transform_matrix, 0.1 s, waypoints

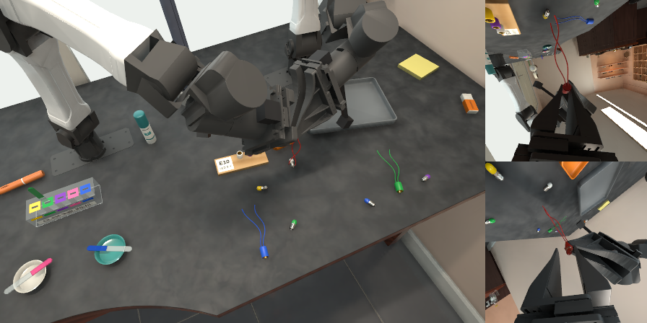R 356 65 156, 12 83 -54, -83 38 40, 28. L 354 95 150, 22 -94 -24, 91 11 39, 13. Camera 646 -129 574, -54 21 -82, 44 90 -6
right matrix: -0.544 -0.830 0.121 0.356 -0.402 0.384 0.831 0.065 -0.737 0.403 -0.543 0.156; gripper: 0.028
left matrix: 0.341 0.913 0.222 0.354 0.308 0.114 -0.944 0.095 -0.888 0.391 -0.242 0.150; gripper: 0.013

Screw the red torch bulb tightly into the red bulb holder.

right matrix: -0.131 -0.983 0.126 0.356 -0.527 0.177 0.831 0.065 -0.840 0.043 -0.542 0.159
left matrix: 0.342 0.912 0.224 0.355 0.306 0.117 -0.945 0.095 -0.888 0.392 -0.239 0.150; gripper: 0.009
